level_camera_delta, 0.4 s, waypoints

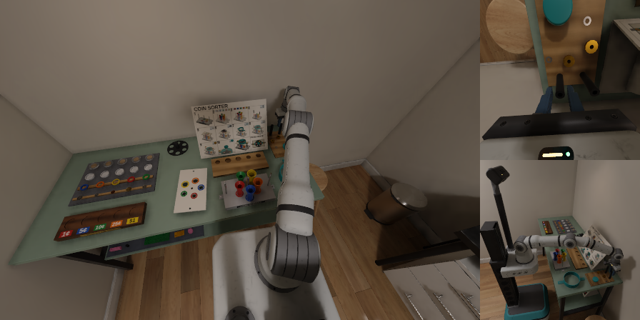R 272 660 844, -2 99 10, -97 0 -23, 28. Base. Camera 748, 0 77 63, 100 0 0

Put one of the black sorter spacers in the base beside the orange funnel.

R500507499 B500500500
